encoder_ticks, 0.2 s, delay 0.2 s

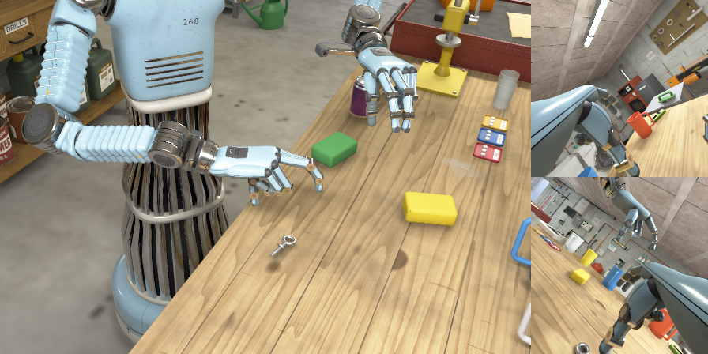R joints 42 33 -34 94 75 -34 -25, 583 62 131, 22 36 -91, 47 78 42, 108, tips 16 23 127, 26 155 128, 7 155 128, -9 63 71, -20 60 63. L joints 76 87 -76 112 -164 26 -94, 644 225 291, 45 -13 -88, -86 23 -47, 108, tips 16 -23 127, 26 -155 127, 7 -155 127, -9 -63 72, -21 -61 62. Torso joints 426. Camera 1307 -370 806, -70 37 -61, 44 90 4
2525,2424,1656,3113,2896,1656,1758,108,16,23,127,26,155,128,7,155,128,-9,63,71,-20,60,63,2915,3034,1189,3320,185,2342,984,108,16,-23,127,26,-155,127,7,-155,127,-9,-63,72,-21,-61,62,426

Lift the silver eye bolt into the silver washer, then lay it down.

done
